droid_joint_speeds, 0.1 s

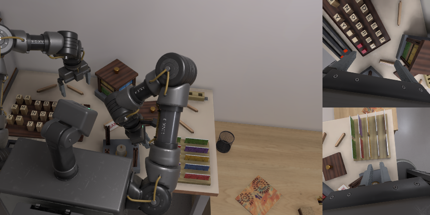R joints 137 4 -117 140 -66 25 109, 355 -192 160, 11 -42 -90, -97 -22 -1, 20. L joints 133 12 -130 96 -57 39 -138, 539 151 201, 0 0 -100, 78 -62 0, 110. Torso joints 720. Base. Camera -411 -260 1266, 65 3 -76, 15 -98 10

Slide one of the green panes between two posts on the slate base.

[-0.19, 0.84, -0.39, -0.19, -0.10, -0.41, -0.87, 0.81, 0.03, 0.03, 0.02, 0.07, 0.00, -0.03, 0.03, 0.00, 0.001, 0.000, 0.000, 0.00]
